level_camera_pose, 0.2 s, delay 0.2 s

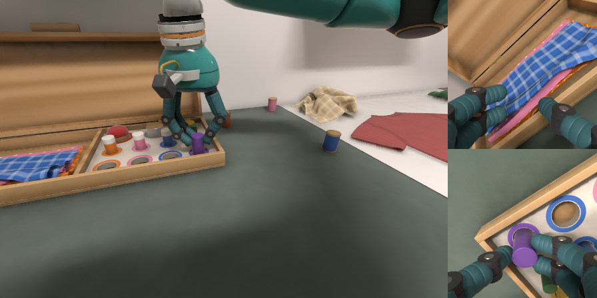R -47 155 318, 4 99 14, -98 1 21, 16, tips 0 -17 146, 12 16 146, -12 16 147. L -378 126 163, -27 47 84, 77 63 -10, 29, tips 0 24 145, 12 -23 147, -12 -23 147. Base. Head -24 30. Camera 210, 0 50 87, 100 0 0
R488539330504599514402501521016t500500500i500500500m500500500 L405532291473547584577563490029t500500500i500500500m500500500 B500500500 E500500

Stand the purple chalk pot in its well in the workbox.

R488541330504599514402501522001t500505498i500497499m500496499 L405532291473547584577563490030i500499500
